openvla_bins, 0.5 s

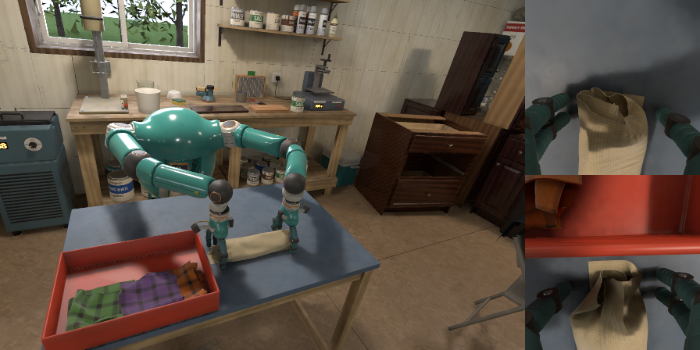R -148 255 941, -11 88 46, -43 -46 78, 94, tips 0 -55 146, 12 56 147, -12 55 147. L 78 233 1038, -11 88 47, 42 47 -78, 96, tips 0 58 146, 12 -55 147, -12 -56 147. Base. Camera 689, 11 -88 -46

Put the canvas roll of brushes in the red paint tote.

128 127 128 128 128 128 100 128 137 126 128 119 127 128 121 127 129 127 128 128 128 128 71 128 108 125 128 147 126 128 147 126 128 128 128
